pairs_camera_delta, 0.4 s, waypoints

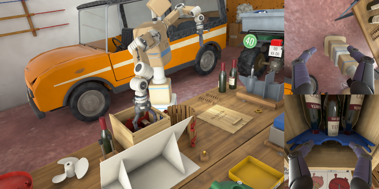R 22 165 1051, 16 91 38, 84 -33 43, 95, tips 0 -56 146, 0 56 147. L 550 -459 1854, 15 96 22, -13 24 -96, 86, tips 0 52 146, 0 -51 147. Base. Camera 730, -14 -90 -42

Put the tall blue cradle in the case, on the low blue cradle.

R: position x=+1 y=+10 z=+5 rotation rx=-0.2 ry=+0.0 rz=+0.1 grip=-5 thumb thumb_x=+0 thumb_y=-1 thumb_z=+0 index index_x=+0 index_y=+1 index_z=+0 | L: position x=+0 y=+0 z=+0 grip=+1 thumb thumb_x=+0 thumb_y=+0 thumb_z=+0 index index_x=+0 index_y=-1 index_z=+0 | base forward=+0 left=+0 turn_left=+0.0
